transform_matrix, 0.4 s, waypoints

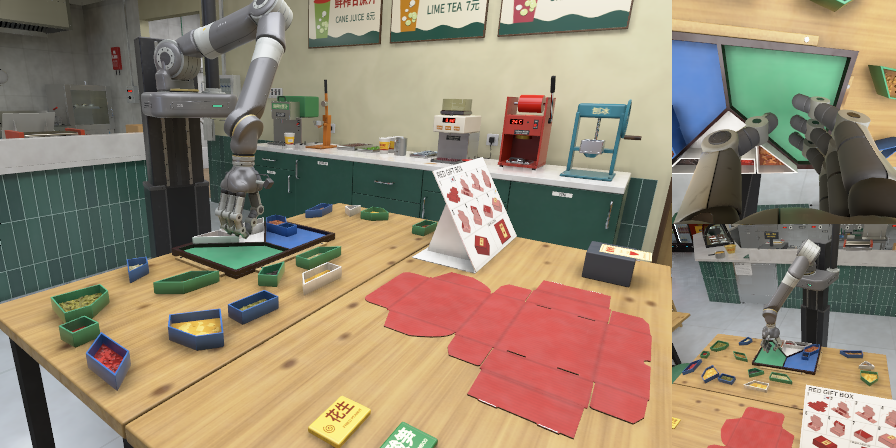R 532 19 93, 2 -6 -100, 37 -93 6, 16, tips 0 -20 176, 30 19 178, 0 19 178, -30 19 179. Base. Camera 1636 -419 448, -79 54 -28, 56 83 2
matrix: 0.931 0.366 0.019 0.532 0.366 -0.929 -0.061 0.019 -0.004 0.064 -0.998 0.093; gripper: 0.016; thumb: 0.000 -0.020 0.176; index: 0.030 0.019 0.178; middle: 0.000 0.019 0.178; ring: -0.030 0.019 0.179
base: 0.000 0.000 0.000

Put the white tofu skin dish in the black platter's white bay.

matrix: 0.984 -0.178 -0.011 0.613 -0.179 -0.982 -0.057 0.047 -0.001 0.058 -0.998 0.093
